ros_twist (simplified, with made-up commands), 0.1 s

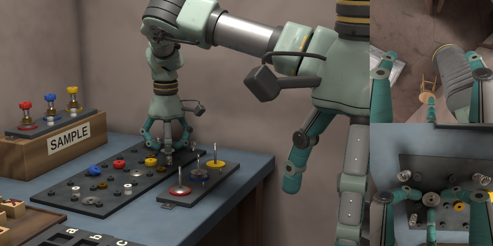R 92 -746 12, 0 0 -100, 100 -4 0, 41, tips 0 -29 132, 25 14 133, -25 14 133. L 444 86 258, 0 0 -100, 0 -100 0, 142, tips 0 82 147, 71 -41 147, -71 -41 147. Base. Camera 826 362 468, -56 -78 -28, -81 59 -2

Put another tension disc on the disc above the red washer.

right_twist: {linear: {x: 0.000, y: 0.000, z: 0.000}, angular: {x: 0.00, y: 0.00, z: 0.00}}
right_gripper: {position: 0.033}
right_thumb: {thumb_x: 0.000, thumb_y: 0.025, thumb_z: 0.005}
right_index: {index_x: -0.025, index_y: -0.015, index_z: 0.000}
right_middle: {middle_x: 0.027, middle_y: -0.010, middle_z: -0.001}
left_twist: {linear: {x: 0.000, y: 0.000, z: 0.000}, angular: {x: 0.00, y: 0.00, z: 0.00}}
left_gripper: {position: 0.142}
left_thumb: {thumb_x: 0.000, thumb_y: 0.000, thumb_z: 0.000}
left_index: {index_x: 0.000, index_y: 0.000, index_z: 0.000}
left_middle: {middle_x: 0.000, middle_y: 0.000, middle_z: 0.000}
cmd_vel: {linear: {x: 0.000, y: 0.000}, angular: {z: 0.00}}
